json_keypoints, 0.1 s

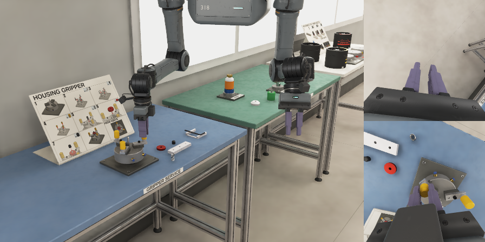R 336 -247 119, 0 0 -100, 98 18 0, 20. L 427 331 238, 42 9 -90, 22 -98 0, 22. Base. Camera 1638 402 727, -87 -33 -36, -35 94 -1
{"right": {"points": [336.7, -246.6, 238.9, 316.7, -250.6, 118.9, 356.0, -243.5, 118.8]}, "left": {"points": [376.6, 319.4, 346.0, 431.5, 310.5, 237.6, 422.5, 351.0, 237.7]}, "base": [0.0, 0.0, 0.000]}

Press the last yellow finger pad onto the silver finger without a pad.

{"right": {"points": [336.7, -246.6, 232.8, 326.5, -248.8, 112.9, 346.2, -245.3, 112.8]}, "left": {"points": [377.0, 319.4, 346.1, 431.6, 310.5, 237.6, 422.6, 351.0, 237.7]}}
